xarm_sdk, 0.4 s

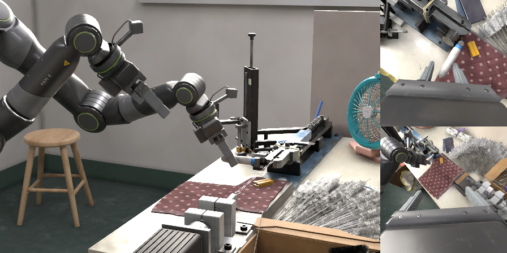R 614 129 273, 37 57 -73, 80 -60 -6, 110. L 676 430 78, 43 26 -87, 52 -85 1, 47. Camera 1244 -1006 549, -42 88 -24, 90 43 -1
right.set_servo_cartesian([614.3, 129.3, 272.9, -175.4, -42.8, 50.2])
right.set_gripper_position(850)
left.set_servo_cartesian([675.6, 430.2, 78.2, 179.7, -30.0, 31.5])
left.set_gripper_position(362)

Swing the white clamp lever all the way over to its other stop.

right.set_servo_cartesian([614.3, 129.0, 272.9, -175.5, -42.8, 50.2])
left.set_servo_cartesian([675.3, 439.9, 78.9, 179.9, -30.1, 27.1])
left.set_gripper_position(360)
